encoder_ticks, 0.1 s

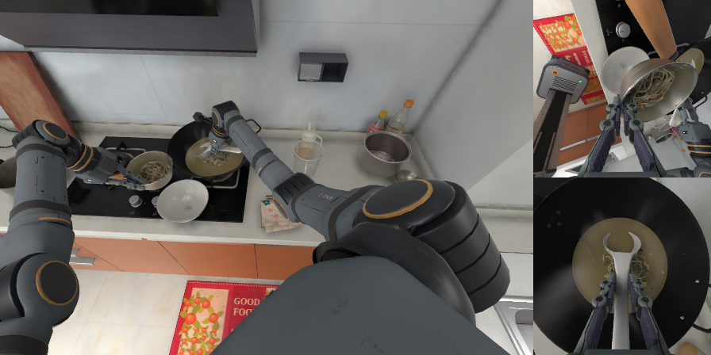R joints 36 14 63 15 -73 150, 695 -326 975, 46 1 -89, 36 -92 17, 20. L joints 65 -16 29 18 -94 -129, 641 -36 1055, -9 -40 -91, 60 -75 28, 2. Torso joints 843. Camera 113 -52 1570, 46 -42 -79, -67 -74 0
2463,2203,2770,2215,1215,3757,20,2782,1870,2382,2250,984,581,2,843

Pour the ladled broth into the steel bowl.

2545,2165,2684,2117,1156,3751,0,2778,1870,2390,2251,981,581,0,843
